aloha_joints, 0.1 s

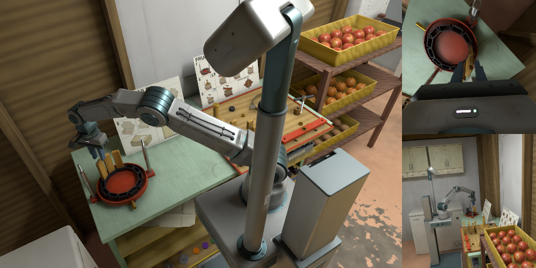R joints -51 56 -17 61 15 65 79, 546 455 173, 0 0 -100, 70 71 0, 26. Torso joints 561. Base. Camera -379 450 1005, 66 -33 -67, -49 -87 -5
[-0.893, 0.984, -0.292, 1.059, 0.269, 1.132, 1.386, 0.24, 0.561, 0.000, 0.000, 0.000]

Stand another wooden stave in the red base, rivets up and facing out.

[-0.882, 0.857, -0.311, 1.213, 0.263, 1.110, 1.374, 0.24, 0.561, 0.000, 0.000, 0.000]
